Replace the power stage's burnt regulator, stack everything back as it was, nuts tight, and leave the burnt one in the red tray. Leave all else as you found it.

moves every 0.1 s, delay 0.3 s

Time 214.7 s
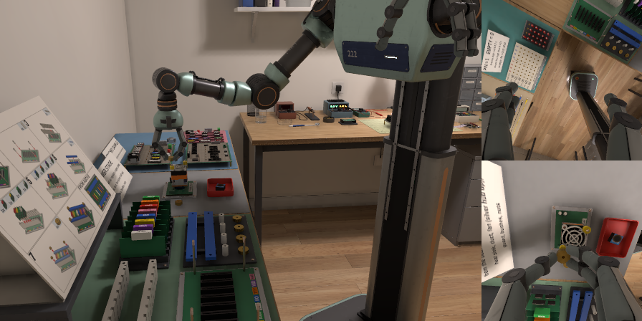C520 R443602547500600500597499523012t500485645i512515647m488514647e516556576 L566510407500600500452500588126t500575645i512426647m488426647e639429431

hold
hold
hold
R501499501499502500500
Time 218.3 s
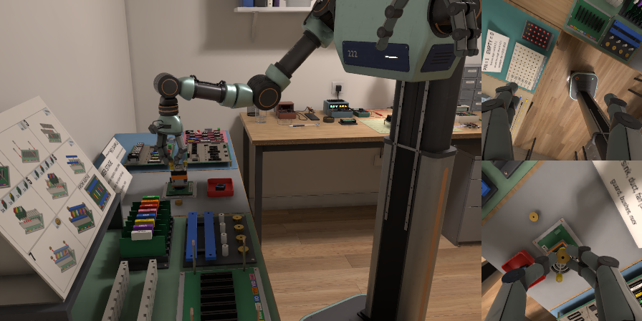C520 R444605547500600500417500556012t500485645i512514646m488514646e517556576 L566510407500600500452500588126t500575645i512426647m488426647e639429431

R500501500500542500500
R500501500500541500500
R500500501500541500500
R500500501500542500500
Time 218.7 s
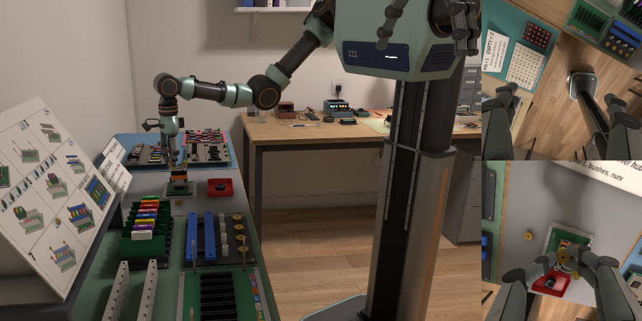C520 R444605546501600500463500593012t500485645i512514646m488514646e517556575 L566510407500600500452500588126t500575645i512426647m488426647e639429431

R500500501500541500500
R500500501500541500500
R500500501500541500500
R500500501500538500500
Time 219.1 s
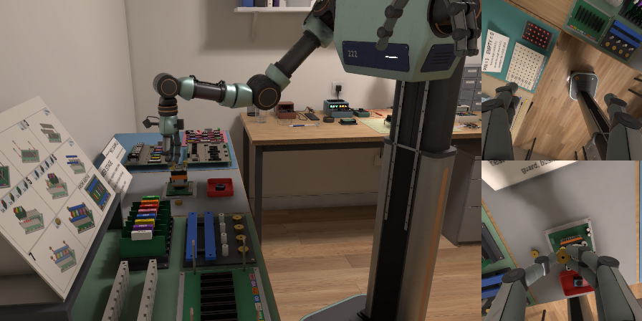C520 R443605546500600500521500598012t500485645i512514646m488514646e517556575 L566510407500600500452500588126t500575645i512426647m488426647e639429431

R500500501500532500500
R500500501500524500500
R501500501500513500500
hold
